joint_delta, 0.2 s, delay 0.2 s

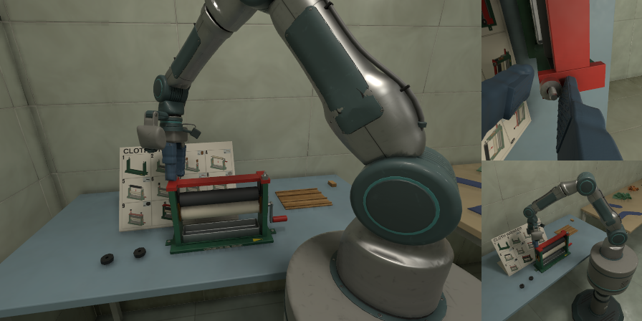R joints -56 30 95 13 60 -31, 299 480 224, -21 3 -98, -96 17 21, 30. Torso joints 197. Base. Camera -294 220 481, 94 8 -33, 8 -100 -2

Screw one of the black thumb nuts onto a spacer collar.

R494491492495515497525
